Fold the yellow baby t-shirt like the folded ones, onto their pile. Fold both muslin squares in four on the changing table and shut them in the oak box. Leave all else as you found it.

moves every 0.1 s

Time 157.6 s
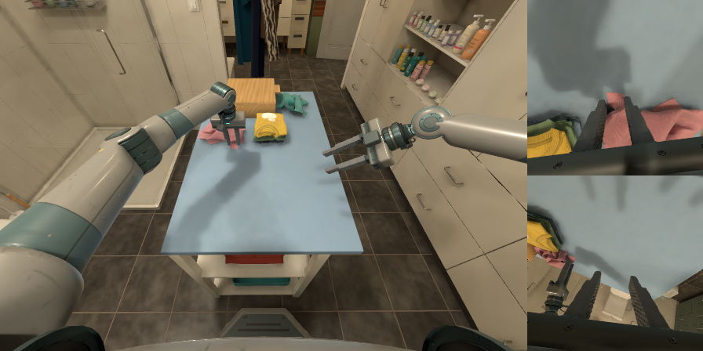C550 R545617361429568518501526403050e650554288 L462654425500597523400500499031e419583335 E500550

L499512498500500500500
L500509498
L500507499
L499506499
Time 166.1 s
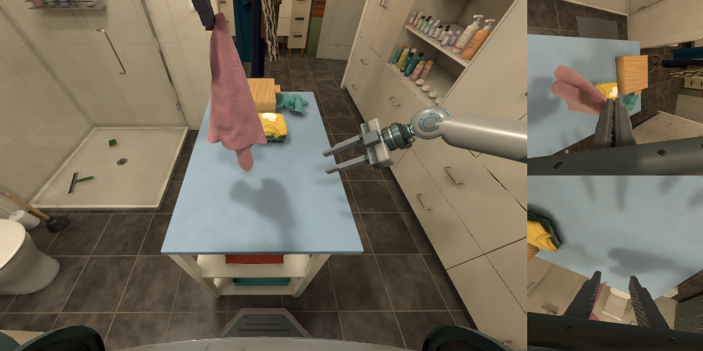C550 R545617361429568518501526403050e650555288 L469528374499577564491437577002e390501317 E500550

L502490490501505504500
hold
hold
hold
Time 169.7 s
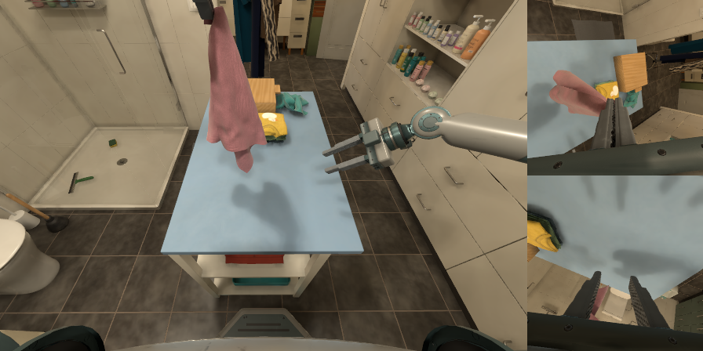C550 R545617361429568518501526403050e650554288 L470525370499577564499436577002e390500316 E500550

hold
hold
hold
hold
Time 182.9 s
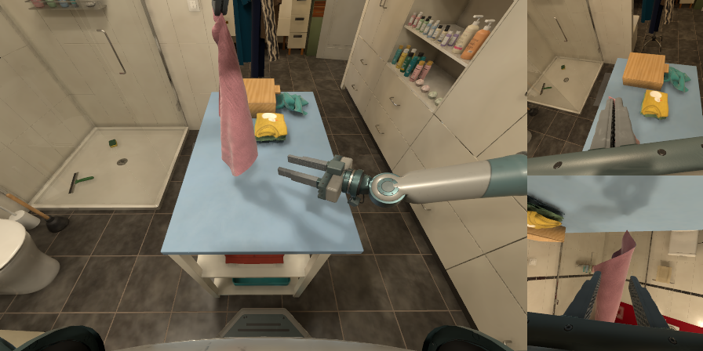C550 R511611354416521550448498414053e641559301 L474525382473567569594500535002e412475305 E500550

R499500507502494503500 L504493507500513500500
R500499507502494504500 L504493506500513499500
R500500507501494504500 L505493506501513499500
R499499506501495504500e502532488 L504493505501512499500
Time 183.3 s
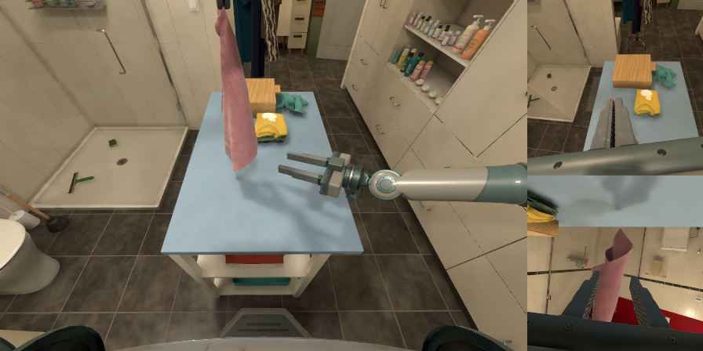C550 R511611356412517545454498411053e643568296 L475523384483567572597500523002e406477305 E500550

R500500506501496503500e500526491 L504494505501512500500
R500500507502497502500e498514498 L503494505500511500500
R500501508502497502500e495500507 L503494505500512500500
R499500507502495503500e492484517 L504493505500512500500
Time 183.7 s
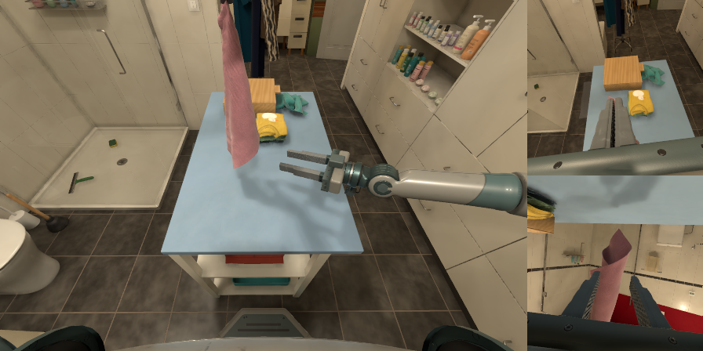C550 R512611359410513541459498409053e643574294 L477521387494567574600500508002e402479305 E500550

R499500506502494503500e490477521 L504493506500513500500
R498500505501494503500e490476521 L504493506500513500500
R499500505501494503500e488482520 L504493506500513500500
R499500506501494503503e488485519 L504493505500513500500
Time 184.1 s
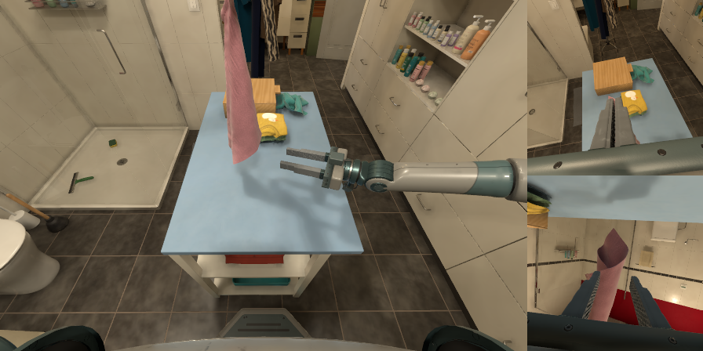C550 R512612362407509535465498406053e640567300 L479519389505567574600500493002e398482306 E500550

R500500507502494503500e487489518 L505493505501513500500
R500500507502495503500e487491517 L505493505501513499500
R500500507502495503500 L504493505500513499500
R499499506502495503500 L504493504500514499500
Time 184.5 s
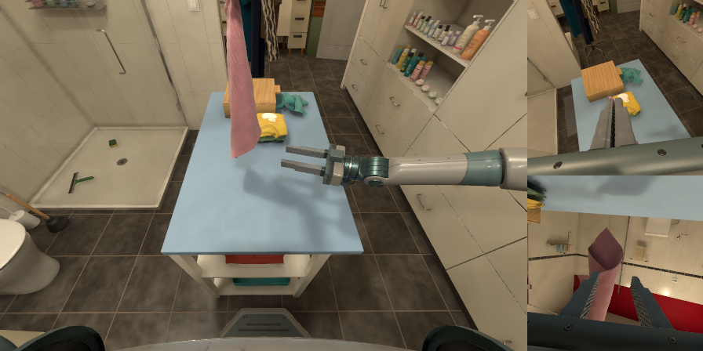C550 R512612365404505529471498404056e637564305 L481517392516567573598500478002e393485307 E500550

R500499507502494503500 L504493505500514500500
R500500507502494503500 L505493505501513500500
R500500507501495503500 L505493505500513500500
R500500507501495504500 L505493504500513500500
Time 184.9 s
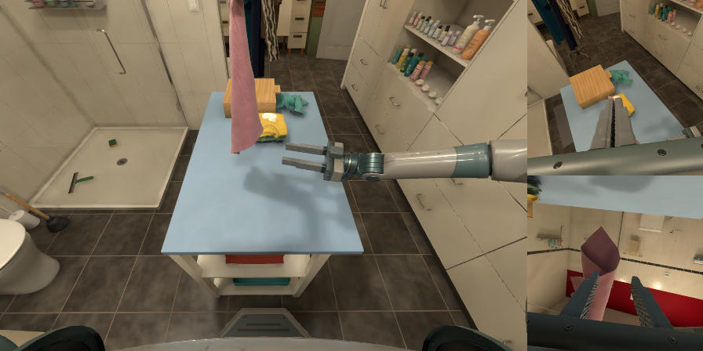C550 R512612367402500522478499402056e633562310 L483516394527567569593500463002e391489309 E500550

R500500507501495504500 L505492504500513500500
R500500505502495503500 L504494503500511500500
L502496501501507500500
L500498500
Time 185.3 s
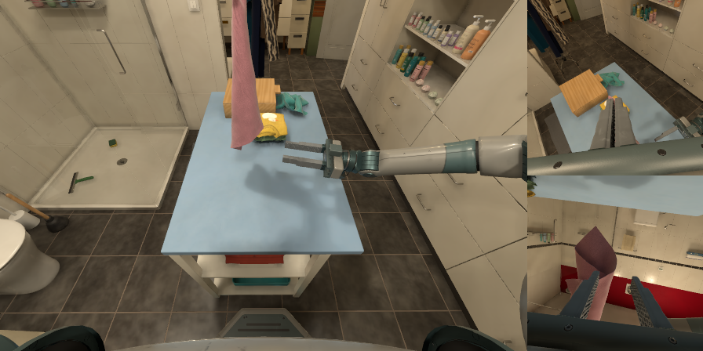C550 R512613369401497517483500401056e630563313 L485514395536567565587500451002e390492310 E500550

hold
hold
hold
hold
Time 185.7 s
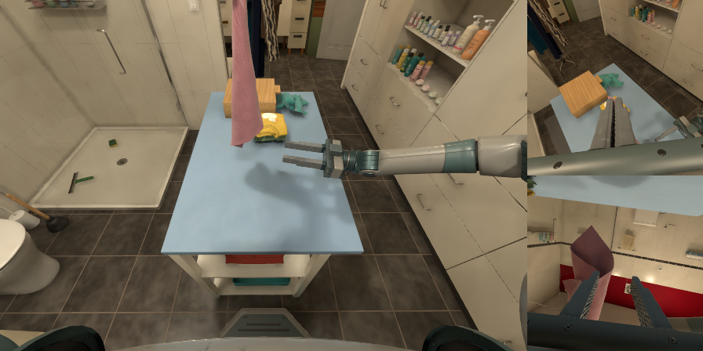C550 R512612369401496516484500401056e629563313 L485513395537567565587501451002e389493310 E500550

hold
L500500499
hold
hold
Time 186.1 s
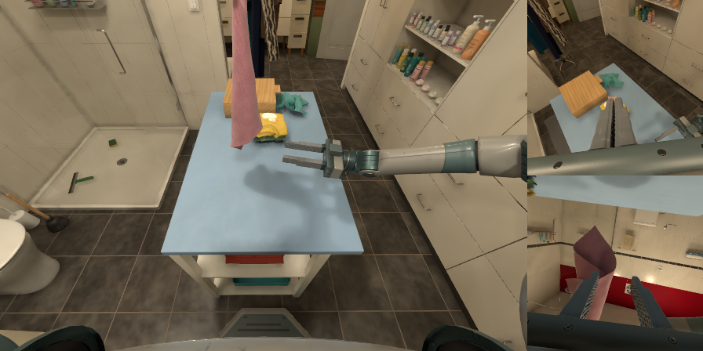C550 R512612369401496516483500401056e629563313 L485514396536567565587500451002e389493310 E500550

hold
hold
hold
hold
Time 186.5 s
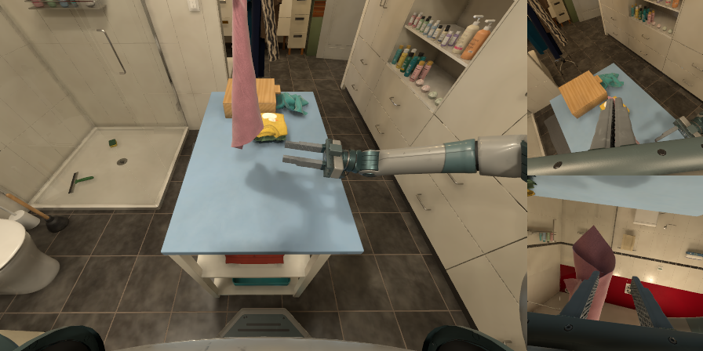C550 R512612369401496516483500401056e629563313 L485514396536567565587501451002e389493311 E500550

hold
hold
hold
hold
hold
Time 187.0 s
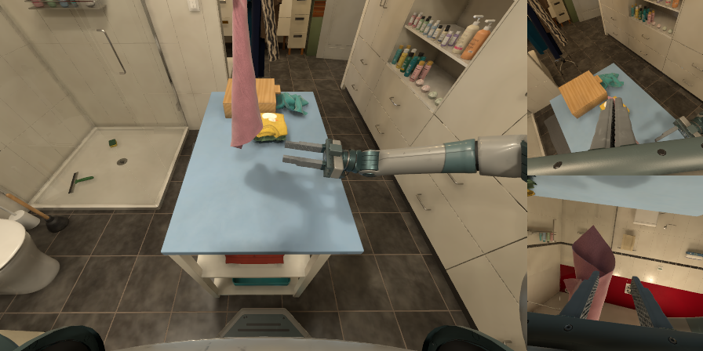C550 R512612369401496516483500401056e629563313 L485514396536567565587501451002e389493311 E500550

hold
hold
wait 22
R497496501500497500500 L495499492500503500500e495502498
R495493502500494499500 L492499486500506500500e487504495
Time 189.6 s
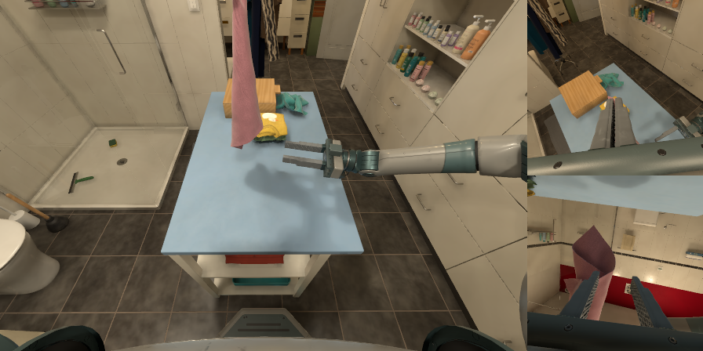C550 R512612369401496516484500401056e629563313 L485514396537567565587501451002e389493310 E500550

R492490503500491499500 L488499481500508500500
R492489502500490499500e483490516 L487499479499509500500
R491489502500490499500e483495515 L487499479499509500500
R493489503500490499500e484495513 L489499479499509500500
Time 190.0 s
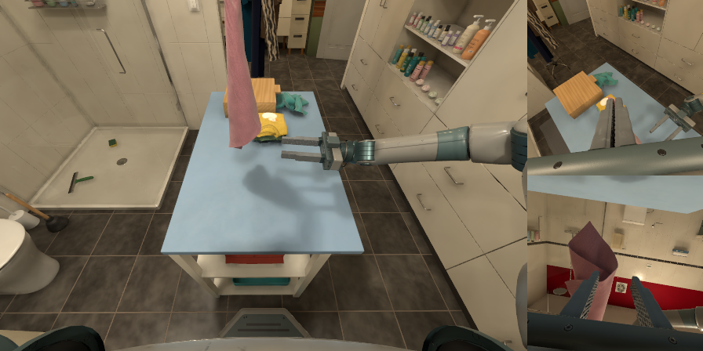C550 R510609371400497505495500400056e624559318 L481513389543567561582500442002e383495307 E500550

R493489503501490499500e483496513 L490499479500509500500
R494490502501490499500e483499513 L489499478500509500500
R493490501500490499500e482498513 L489500478500509500500
R493490502500490498500e482500513 L488499479500509500500
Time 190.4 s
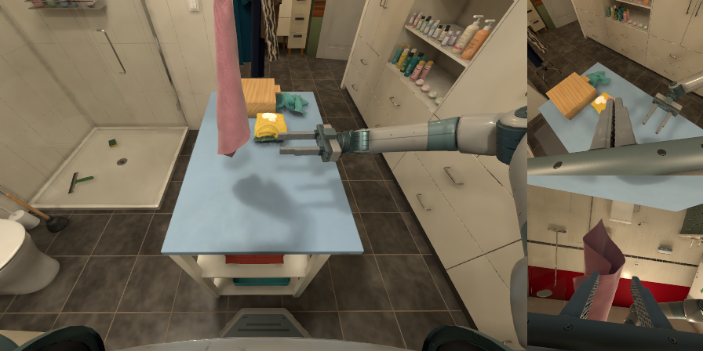C550 R508606372400499493507501400056e619558322 L477514382549567556575500434002e375498304 E500550

R493489502500490498500e480497514 L489499479500509500500
R493490502500491499500e479496514 L489500479500509500500
R494489503500491499500e477495515 L489499479499509500500
R494489503500491499500 L489499479499509500500
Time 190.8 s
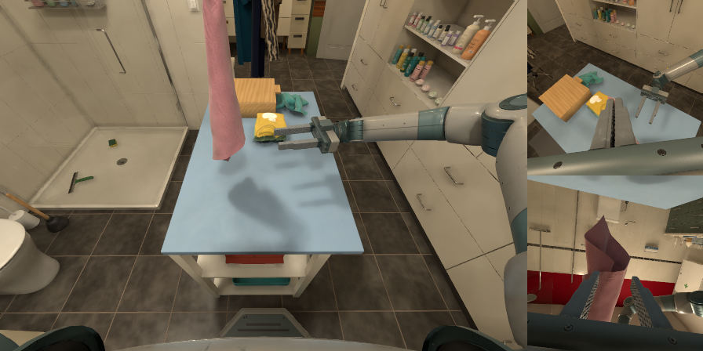C550 R506603373402500482518500402056e613556326 L474514376554567551568500427002e370502301 E500550

R494490503501490499500 L489499479500509500500
R494489502501490500500 L489499479500509500500
R493489502501490500500 L489499478500509500500
R494489502500490499500 L490499478500509500500
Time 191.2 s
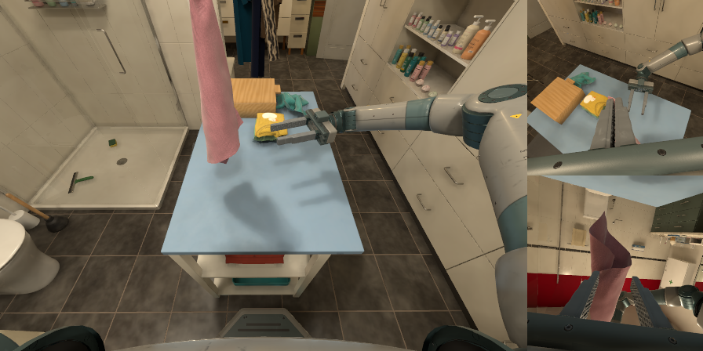C550 R504599374404501470530501405056e606555331 L470514369559567545560500420002e365506299 E500550

R494489503500490499500 L490499478500509500500e490522504
R495490502500490499500 L490499478500509500500e495536517
R494490502500491499500 L489499479499509500500e501549528
R495490503500491499500 L489500480499509500500e507553533
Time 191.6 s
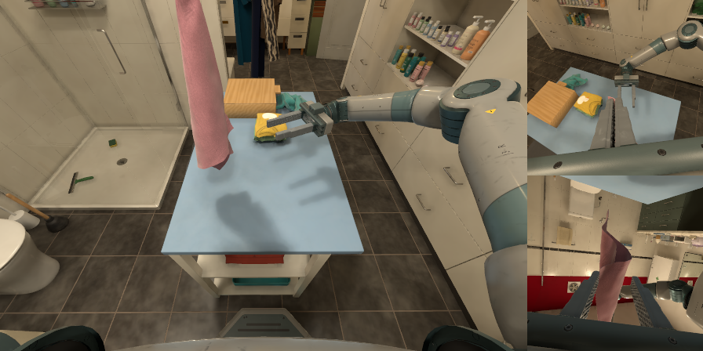C550 R502596376409502459541500409056e597555335 L466514362564567539552501415002e362516302 E500550

R495489503500491499500 L490500480499509500500e513554535
R495489502500491499500 L490499480500508500500e517548533
R497492500500493500500 L493500485500506500500e515536525
hold
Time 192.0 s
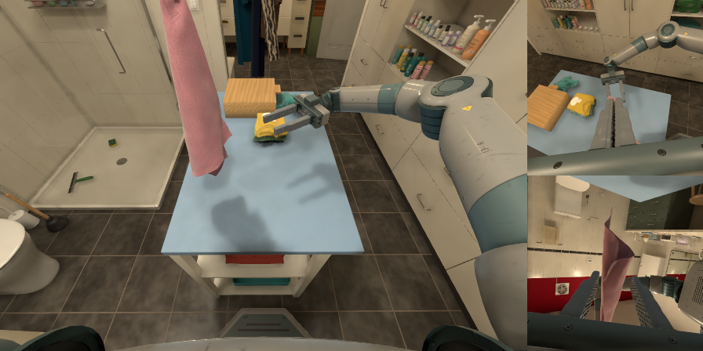C550 R500593377413504450550500413056e588555338 L463514356567566533544500410002e366531311 E500550

L500499496
hold
hold
hold
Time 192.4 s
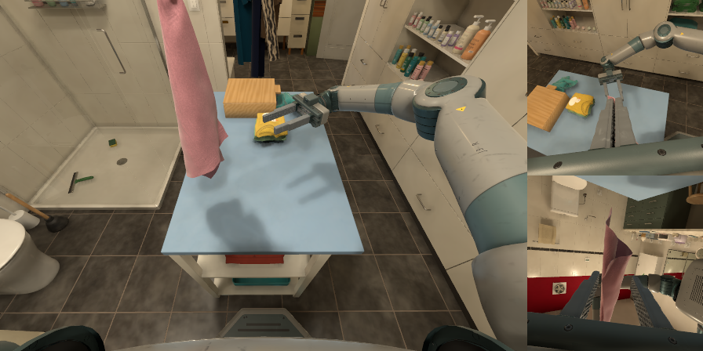C550 R500593377414503449551500414056e586555338 L462514355567567532543500410002e366533313 E500550

hold
L502499499
R501499498 L503499498
R502499498
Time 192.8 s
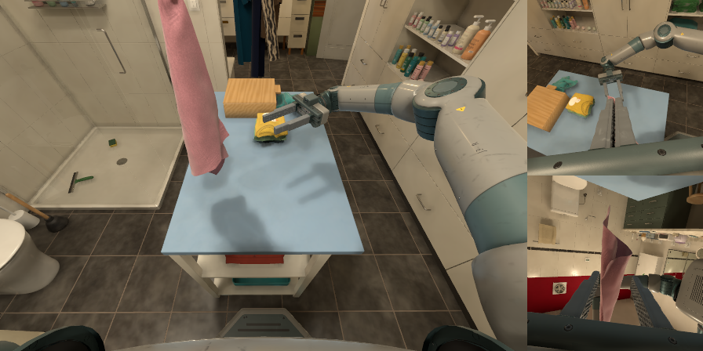C550 R500593377414503449551500414056e587556338 L463514355567567532543500410002e367533313 E500550

hold
hold
hold
hold
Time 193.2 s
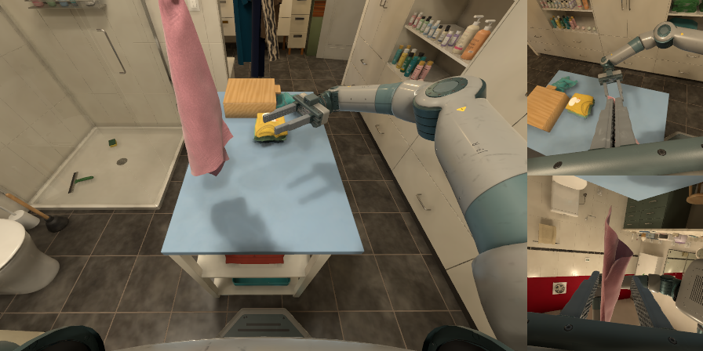C550 R500593377414503449551500414056e587556338 L463514355567567532543500410002e367533313 E500550

hold
hold
hold
hold
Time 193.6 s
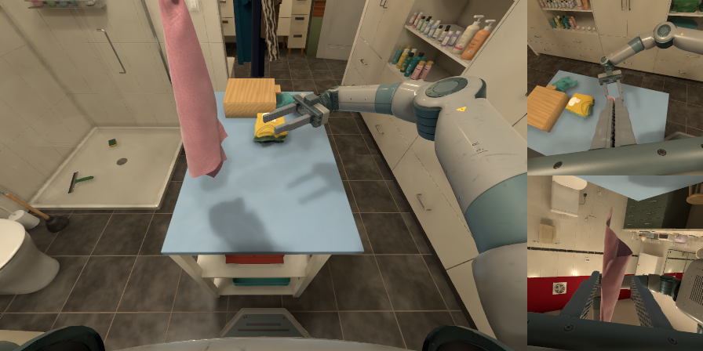C550 R500593377414503449551500414056e587556338 L463514355567567532543500410002e367533313 E500550

hold
hold
hold
hold
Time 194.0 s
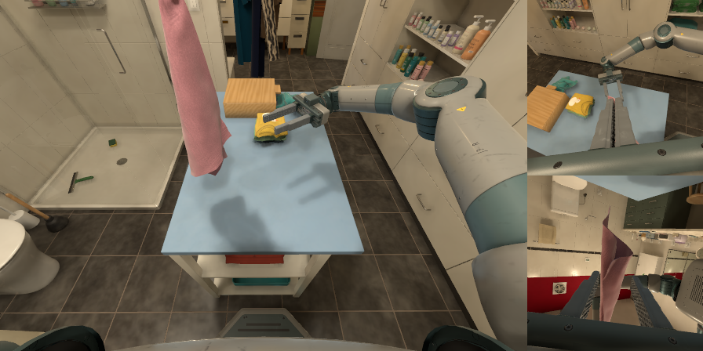C550 R500593377414503449551500414056e587556338 L463514355567567532543500410002e367533313 E500550

hold
hold
hold
hold
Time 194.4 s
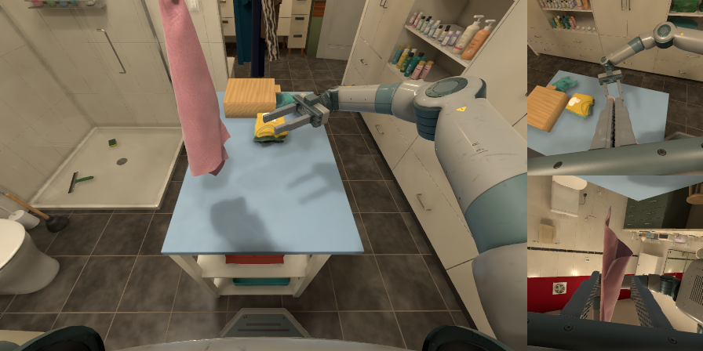C550 R500593377414503449551500414056e587556338 L463514355567567532543500410002e367533313 E500550

hold
hold
hold
hold
hold
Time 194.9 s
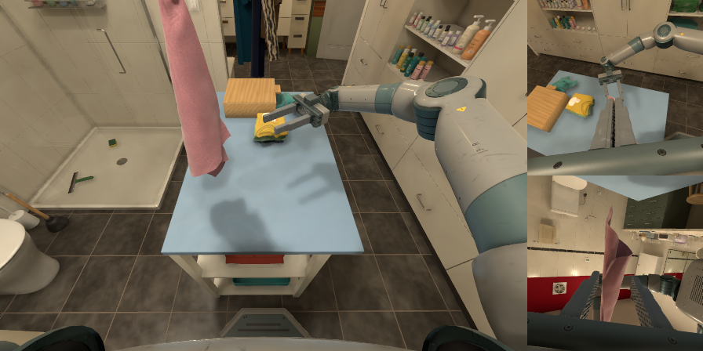C550 R500593377414503449551500414056e587556338 L463514355567567532543500410002e367533313 E500550

hold
hold
hold
hold
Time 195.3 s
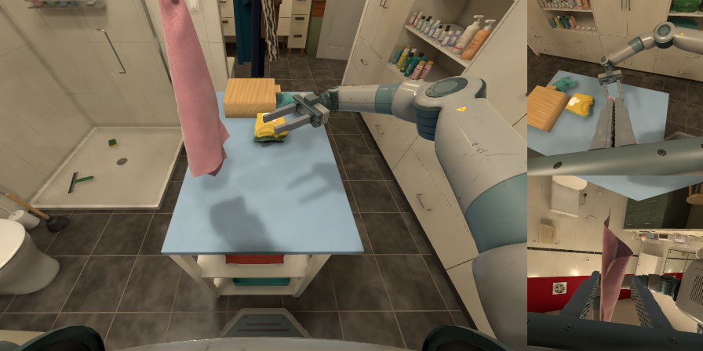C550 R500593377414503449551500414056e587556338 L463514355567567532543500410002e367533313 E500550

hold
hold
hold
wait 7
R488499494500500501496
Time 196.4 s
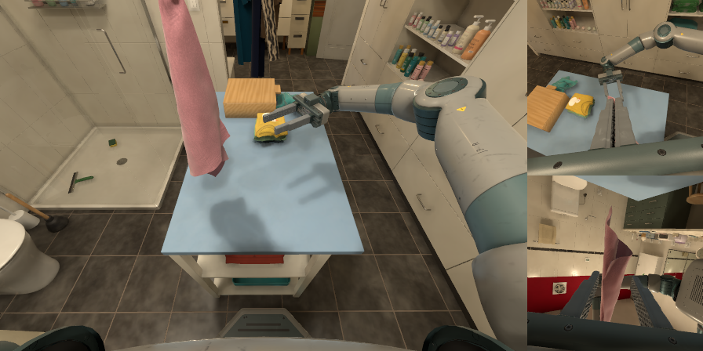C550 R500593377414503449551500414056e587556338 L463514355567567532543500410002e367533313 E500550

R475498490499500503500
R464498487498500505496
R462498487497500505500
R467498486498500503496
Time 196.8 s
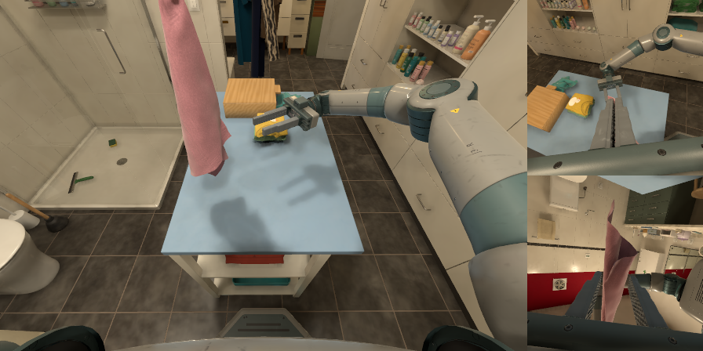C550 R490593374414498449551500414048e584557339 L463514355567567532543500410002e367533313 E500550

R473498486
R476498485500500501496
R478498485
R478499485500500500496
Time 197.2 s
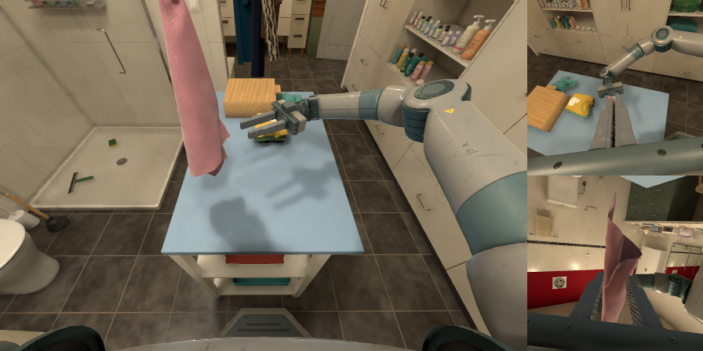C550 R481593369414497449551500414040e582557339 L463514355567567532543500410002e367533313 E500550

R479499486
R485499489500501500496
hold
hold
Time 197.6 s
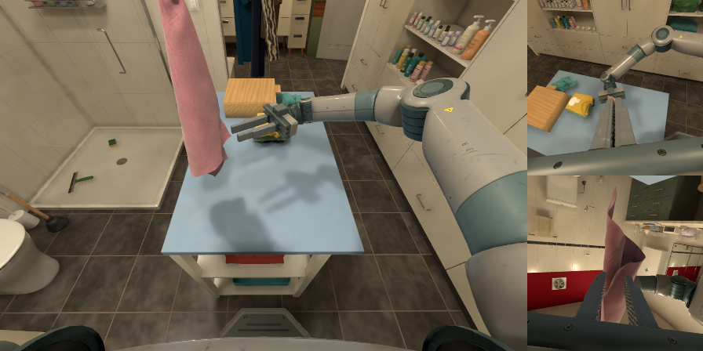C550 R475593366414497449551500414032e582557339 L463514355567567532543500410002e367533313 E500550

R502499499500500500500
hold
R501499499
R499499498500500500496
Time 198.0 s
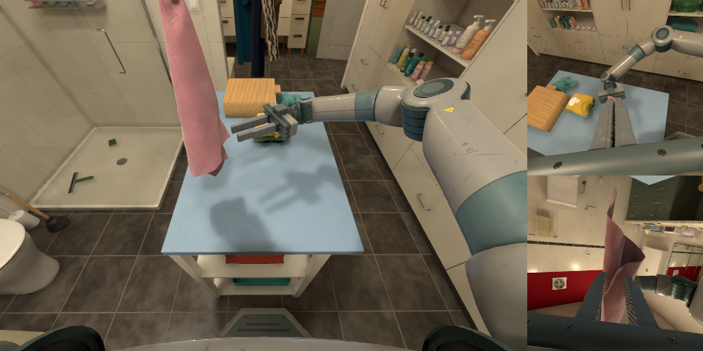C550 R475593366414497449551500414032e581557339 L463514355567567532543500410002e367533313 E500550

R495498495
R490498492
R487498490
R485498489500500500496
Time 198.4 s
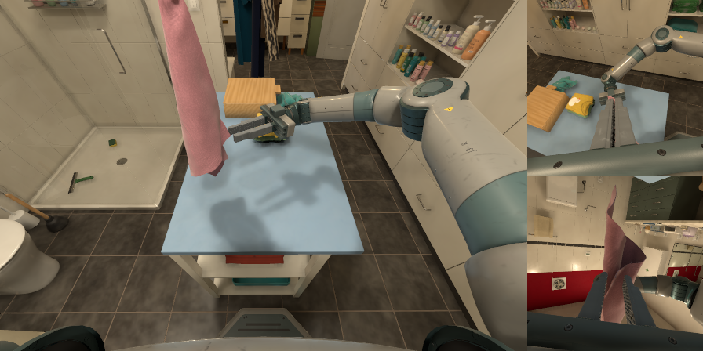C550 R473592364414497450551500414028e581557339 L463514355567567532543500410002e367533313 E500550

R485498490
R486498490
R490498493
hold
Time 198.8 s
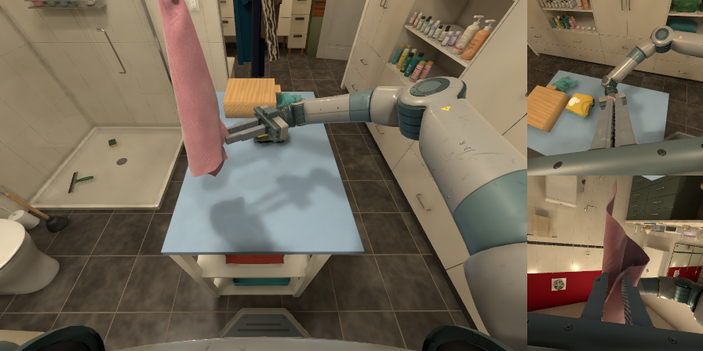C550 R468592361414497450550500414024e579557340 L463514355567567532543500410002e367533313 E500550

hold
R501499498500500500496
hold
R501499498500500500496
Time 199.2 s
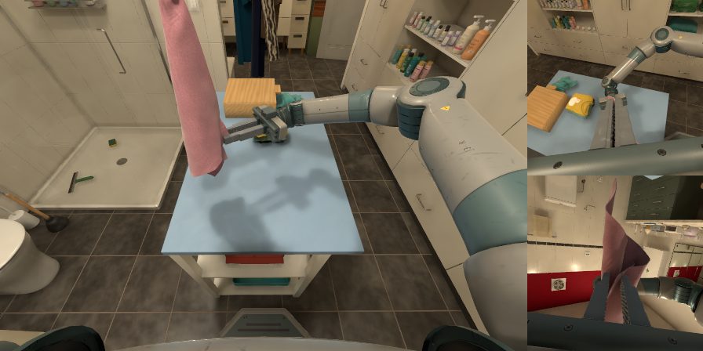C550 R467592361414497449551500414020e579556340 L463514355567567532543500410002e367533313 E500550

hold
R501499499500500500496
hold
R501499499501500500497
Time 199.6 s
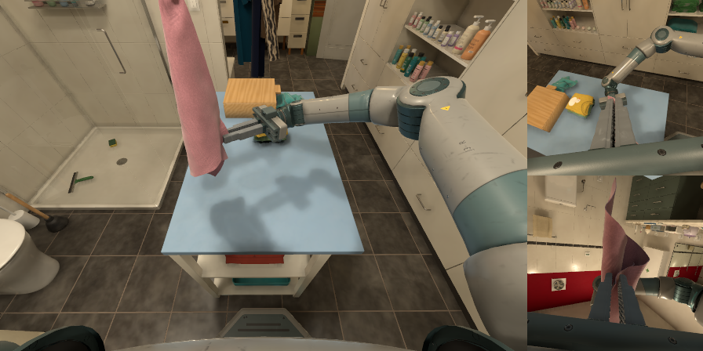C550 R467592361414497450551500414012e579556340 L463514355567567532543500410002e367533313 E500550

hold
R501499498500500500497
hold
hold
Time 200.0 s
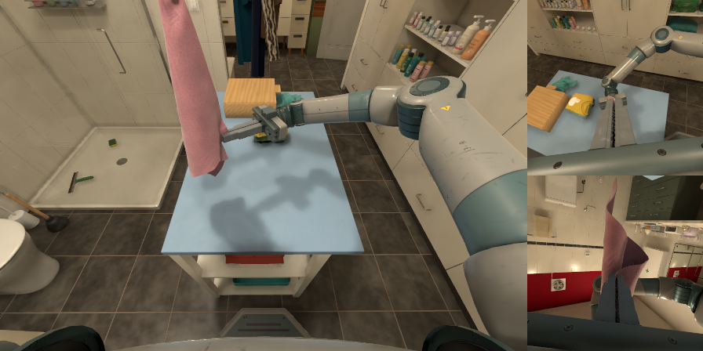C550 R467592361414497449551500414002e579556340 L463514355567567532543500410002e367533313 E500550

hold
R501499499500500500497
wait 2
R501499498501500500505
hold
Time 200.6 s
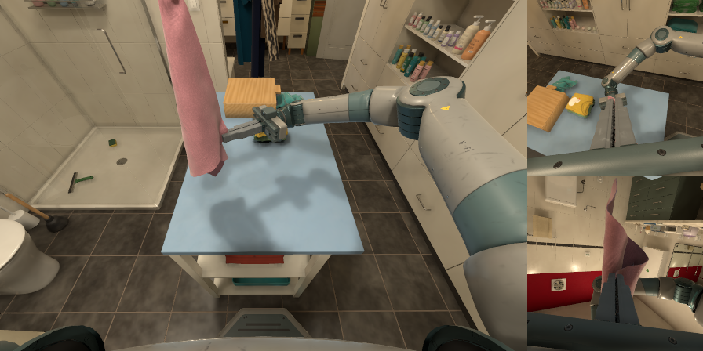C550 R467592361414497449551500414002e579556340 L463514355567567532543500410002e367533313 E500550

hold
hold
hold
R512495501501503498500 L500502500500499501500
R522491503503506496500e524480495 L499506501500498501500
